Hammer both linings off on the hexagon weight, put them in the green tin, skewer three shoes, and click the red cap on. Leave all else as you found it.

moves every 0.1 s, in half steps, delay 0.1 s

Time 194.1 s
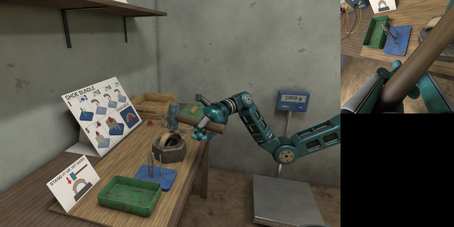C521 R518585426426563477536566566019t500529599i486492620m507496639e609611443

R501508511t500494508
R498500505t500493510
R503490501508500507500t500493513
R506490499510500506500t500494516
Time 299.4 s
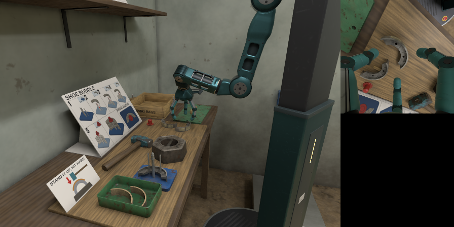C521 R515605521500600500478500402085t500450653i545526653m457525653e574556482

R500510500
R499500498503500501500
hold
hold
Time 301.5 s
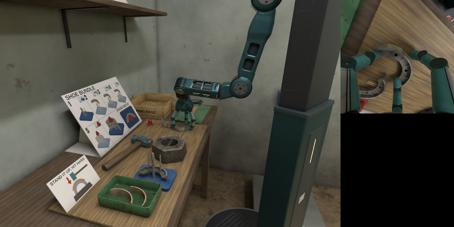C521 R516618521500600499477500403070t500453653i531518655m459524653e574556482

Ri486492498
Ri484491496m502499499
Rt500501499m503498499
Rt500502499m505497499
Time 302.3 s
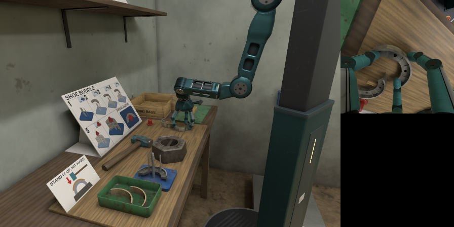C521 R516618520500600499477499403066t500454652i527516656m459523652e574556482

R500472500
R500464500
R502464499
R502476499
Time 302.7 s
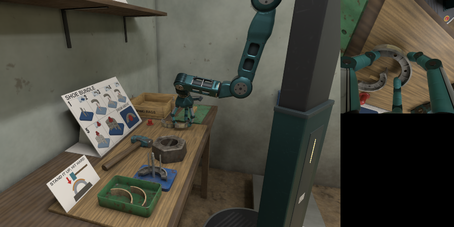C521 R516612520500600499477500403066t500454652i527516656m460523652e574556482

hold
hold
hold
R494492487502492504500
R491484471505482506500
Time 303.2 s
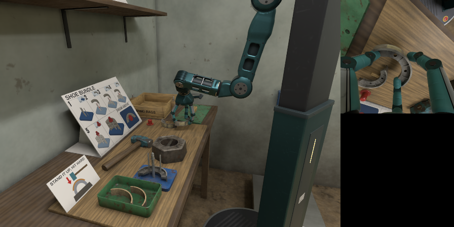C521 R516610520500600499477500403066t500454652i527516656m460523652e574556482

R488478457506474508500
R484474448505470511500
R482470440506466513500
R481470438506464513500
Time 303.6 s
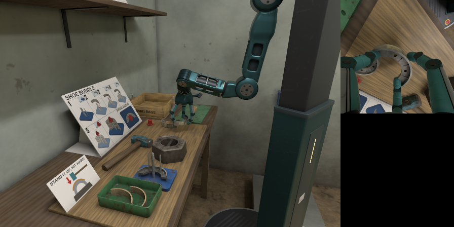C521 R513605512494600503494503400066t500454652i527516656m460523652e579557479

R480470439506464513500
R480472439505464511500
R481472438503464510500
R480474436503464510500
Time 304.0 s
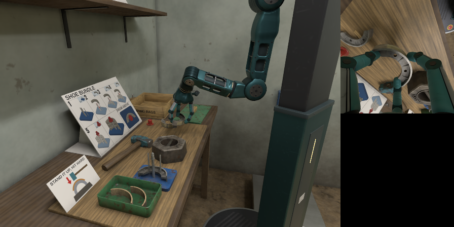C521 R509599499484599506520509402066t500454652i527516656m460523652e586558477

R479476433504462509500
R481480432503462507500
R480482430503462505500
R477482429504462505500
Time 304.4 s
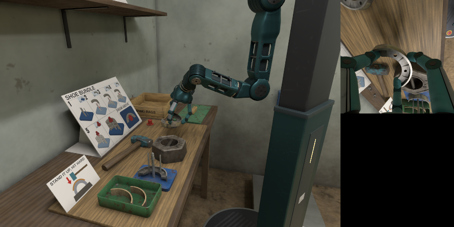C521 R504594485477597503545514412066t500454652i527516656m460523652e588558477

R476484427504462503500
R478486426503462501500
R479486428504462500500
R479486428505462497500
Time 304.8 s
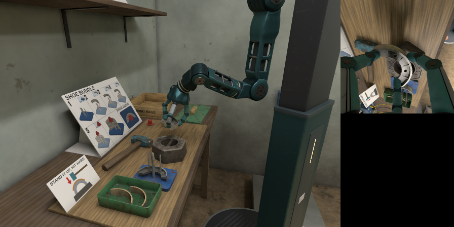C521 R499590469475597500568518429066t500454652i527516656m460523652e585558476

R478490426505462496500
R478490426505464496500
R478490426506464495500
R479490428507464492500
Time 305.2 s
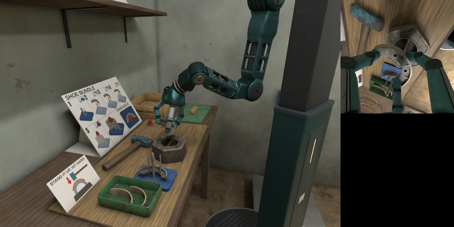C521 R494588453478597498585518451066t500454652i527516656m460523652e579557473

R479490428507464492500
R480490430506464490500
R480490430508464489500
R480492430508464489500
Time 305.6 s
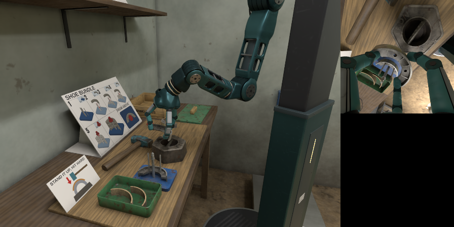C521 R490586438484599499596515476066t500454652i527516656m460523652e569555466

R480492430508464489500
R481492432508466489500
R481496433507466488500
R482502440507468488500
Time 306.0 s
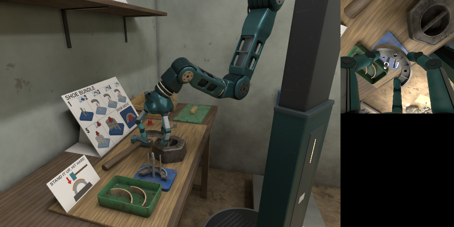C521 R486585423493600503600507503066t500454652i527516656m460523652e559550457

R487520460505478493500
R494536478503490496500
R501530493
hold
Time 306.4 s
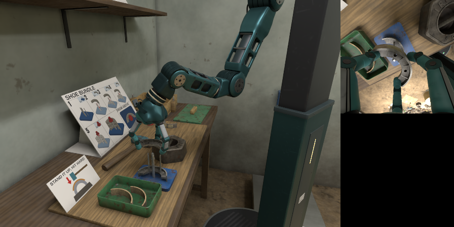C521 R483589414499600507598500520066t500454652i527516656m460523652e553546452

hold
hold
R496504502498498496500
R492510502498498492500
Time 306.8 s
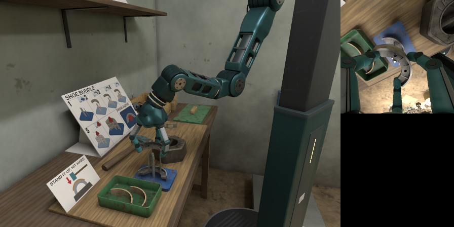C521 R483590413498600506598500520066t500454652i527516656m460523652e554546452

R494514501
R498514501
R501510502
R501504502
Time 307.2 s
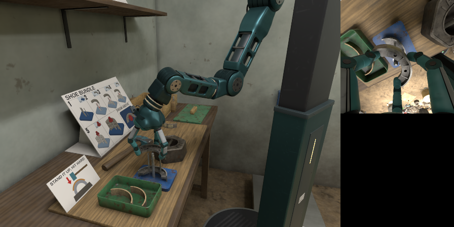C521 R482593413502600506598497521066t500454652i527516656m460523652e552545452

R501502502
hold
hold
hold
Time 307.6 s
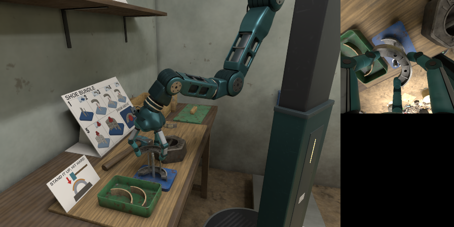C521 R483594414502600506598497521066t500454652i527516656m460523652e552546452

R502502499
R502504499
R502508499
R500510500
R500510500
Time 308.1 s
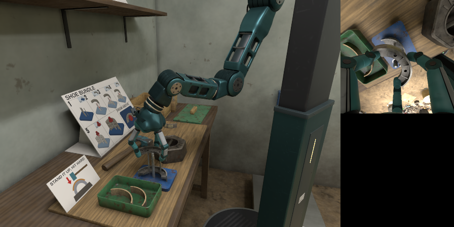C521 R483594414502600506598497521066t500454652i527516656m460523652e552546452

R500508500
R500508500
R500510500
hold
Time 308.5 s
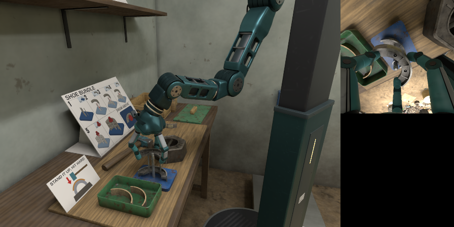C521 R483597413502600506598497521066t500454652i527516656m460523652e552546452

R501502502
R500500500
hold
hold
R500514500
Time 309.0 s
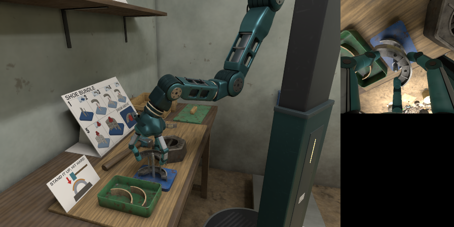C521 R483598414502600506598497521066t500454652i527516656m460523652e552546452

R500530500
R501538502
R500538500
R500530500
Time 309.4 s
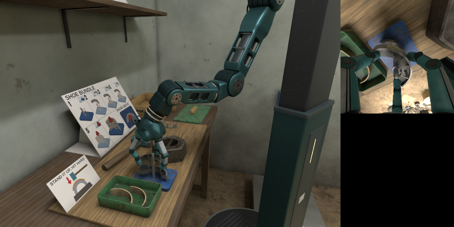C521 R483602413502600506598497521066t500454652i527516656m460523652e553546452

R500520500
hold
hold
hold
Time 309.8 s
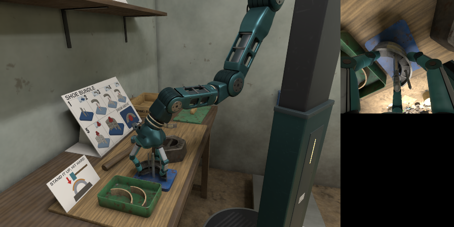C521 R483608413502600506598497521066t500454652i527516656m460523652e553546452

Rt500493500i516509500m497502500
Rt500490500i516509501m496503500
Rt500488499i517510500m494503500
Rt500498500i511506499m498501500
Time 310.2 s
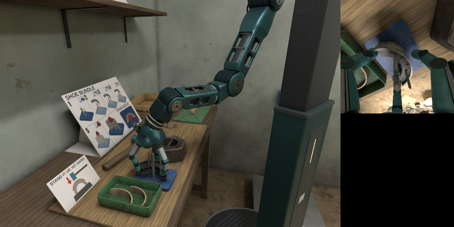C521 R483608413502600506598497521083t500446652i539523657m457525652e553546452

R500502500t500504500i503502497
Rt500506500m502499500
R500500500t500504500i498499497
hold
hold
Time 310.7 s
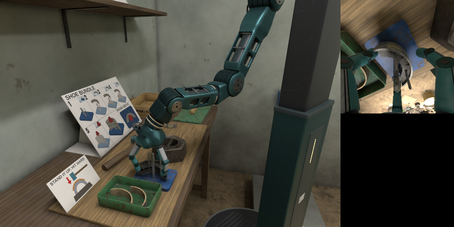C521 R483608413502600506598497521085t500449652i544525654m456525652e553546452

hold
R501480497
R500456496
R497428495
R499414503500502500500
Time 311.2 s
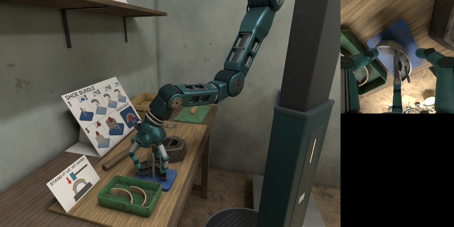C521 R483605413502600506598497521084t500449652i543525653m457525652e553546452

R503422530495510504500
R507446561492520511500
R512472585490528516500
R514488598489532519500
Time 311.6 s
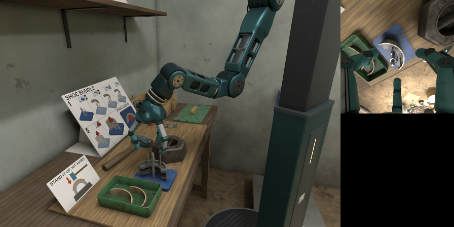C521 R483588419498600502599502514084t500449652i543525653m457525652e555548455

R511500601490536520500
R511504601492536520500
R511508601493536517500
R509508602494538516500
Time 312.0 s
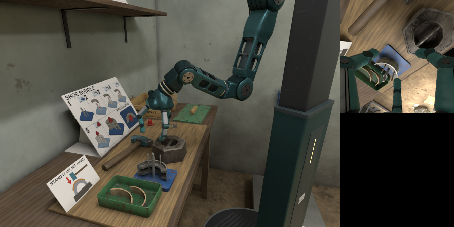C521 R485587440483598497598517488084t500449652i543525653m457525652e568555467

R508510605496540515500
R510512608497540512500
R511514610499540507500
R510514613499540503500
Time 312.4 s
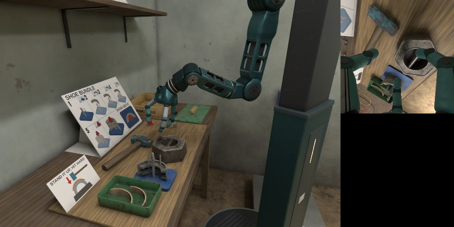C521 R487589462472596499588525460084t500449652i543525653m457525652e579557475

R509516611499542498500
R509518611500542496500
R508518609498540492500
R507518607498540487500
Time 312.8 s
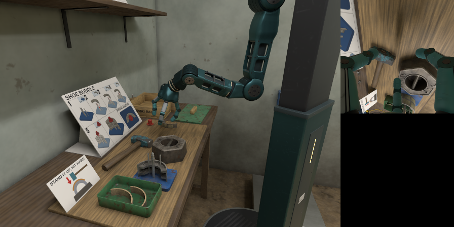C521 R489592487473596506572524435084t500449652i543525653m457525652e581557477

R508516605497540484500
R509518602496538482500
R508518600493536481500
R507518599492536479500
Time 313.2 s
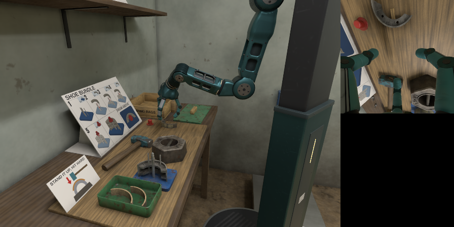C521 R491596509485599508552515416084t500449652i543525653m457525652e573556480

R507522592492534479500
R507528583491530482500
R505540553495518489500
R501546521500508496500
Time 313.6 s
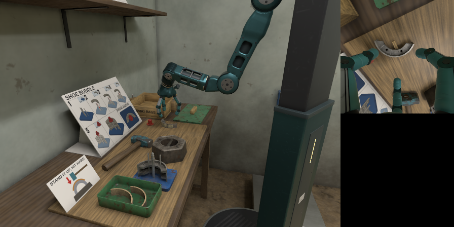C521 R493601529501600503531503405084t500449652i543525653m457525652e560552488

R501530502
hold
hold
hold
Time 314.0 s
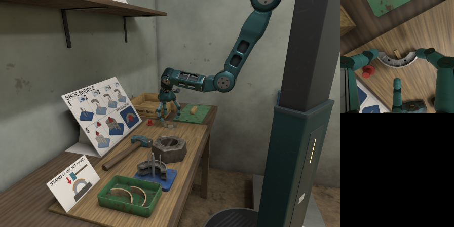C521 R494608532503600503528502404084t500449652i543525653m457525652e558552489

R498518501
R498534501499502503500
R500538500
R500532500
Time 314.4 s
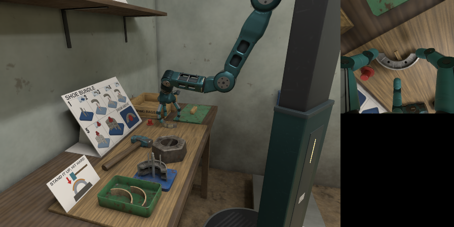C521 R494611532502600503527502404084t500449652i543525653m457525652e558552489

R500526500
R499520498
R499514498
R496506497
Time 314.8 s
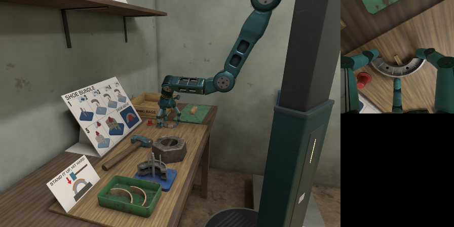C521 R494617532502600502527502404084t500449652i543525653m457525652e558551489

hold
hold
hold
Rt500504500i497498499m513493501
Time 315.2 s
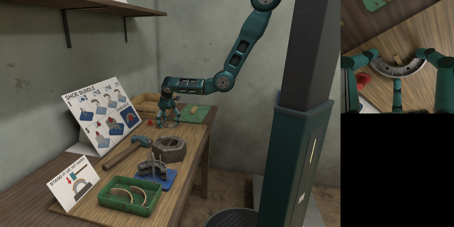C521 R493618531502600503527502404084t500449652i543525653m457525652e558551489

Rm509495503
Rm509495503
Ri499499500m511494501
Rm513493500
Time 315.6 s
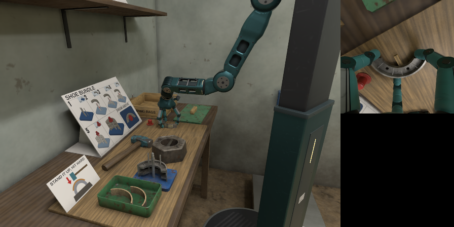C521 R493618531502600502527502404072t500453652i541524652m466520655e558551489

R500502500m513492499
Rt500501500m514492498
Rt500502501i498499501m514492497
Rt500503501i497498501
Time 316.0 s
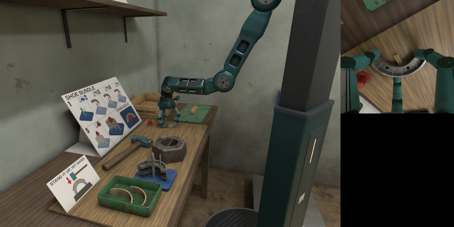C521 R493618531501600502527502404068t500453652i541524652m472516656e558551489

Rt500504500
Rt500504499i495497499
R503504501t500505498
R503502501
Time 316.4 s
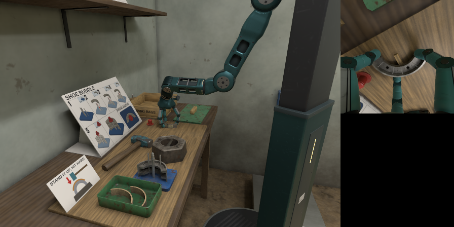C521 R493618531501600502527502404067t500454653i541523653m472516656e558551489

R503488501
R503474501
R498462501
R500464500
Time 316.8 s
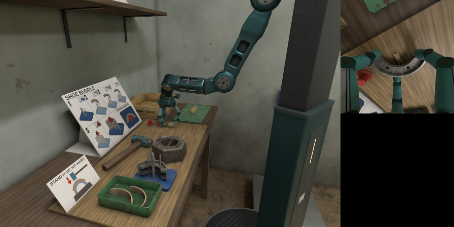C521 R493614531502600502527502404066t500454652i540523653m472516657e558552489

R500476500
hold
hold
hold
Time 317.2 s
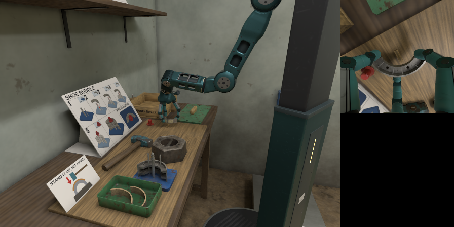C521 R493610531502600503527502404066t500454652i540523653m472516657e559552489

R490496489498508501500
R483494475496518502500
R475492461496528502500
R468490451496534502500
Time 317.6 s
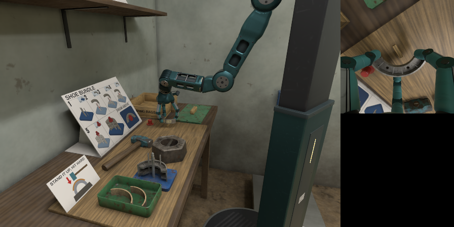C521 R491609528501600501518500402066t500454652i540523653m472516657e557551489

R465490446495538503500
R465490446493540503500
R466490443493540503500
R466488443495538503500
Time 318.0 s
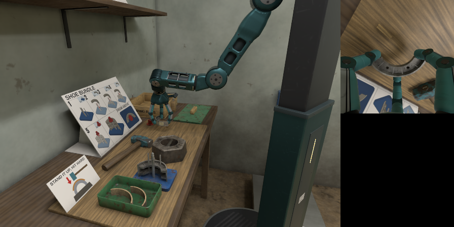C521 R483607516498600497490497401066t500454652i540523653m472516657e548547487

R466488443495538503500
R466490443493538503500
R466490443493538503500
R468490442495538503500
